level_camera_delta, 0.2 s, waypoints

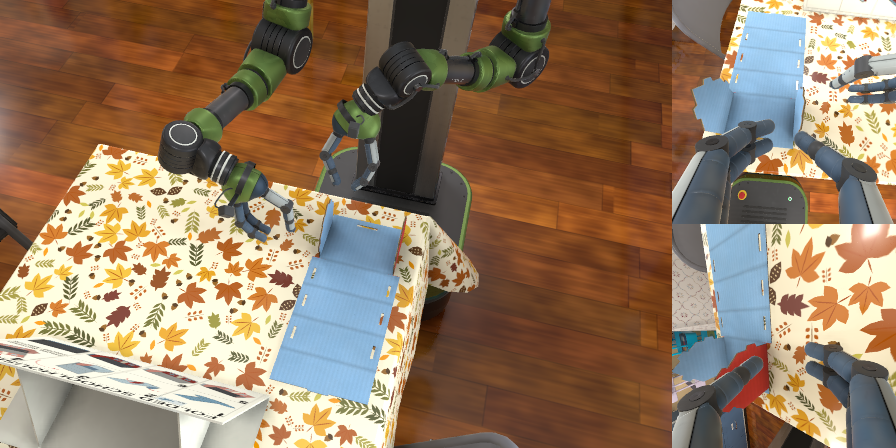R -89 1041 770, 49 83 -25, -83 54 16, 45, tips 0 -32 145, 12 31 146, -12 31 147. L 47 980 843, -13 83 -54, -97 0 24, 22, tips 0 20 145, 12 -18 146, -12 -19 146. Base. Camera 1113, 2 80 60, 100 -3 0

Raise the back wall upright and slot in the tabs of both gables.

R504505446507498485501t500500500i500500500m500500500 L472518507485498500501t500500500i500500500m500500500 B500500500
